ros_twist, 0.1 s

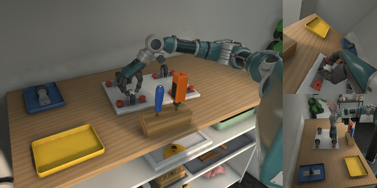R 550 -264 80, 0 -1 -100, 71 70 -1, 32, tips 15 23 124, 24 71 125, 6 71 125, -10 40 67, -22 39 60. Base. Camera 232 443 557, 30 -79 -54, -93 -37 3

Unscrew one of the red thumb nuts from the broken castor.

twist: {linear: {x: 0.000, y: -0.007, z: -0.002}, angular: {x: -0.01, y: 0.04, z: 0.01}}
gripper: {position: 0.033}
thumb: {thumb_x: 0.000, thumb_y: 0.000, thumb_z: 0.000}
index: {index_x: 0.000, index_y: 0.000, index_z: 0.000}
middle: {middle_x: 0.000, middle_y: 0.000, middle_z: 0.000}
ring: {ring_x: 0.000, ring_y: 0.000, ring_z: 0.000}
little: {little_x: 0.000, little_y: 0.000, little_z: 0.000}
cmd_vel: {linear: {x: 0.000, y: 0.000}, angular: {z: 0.00}}
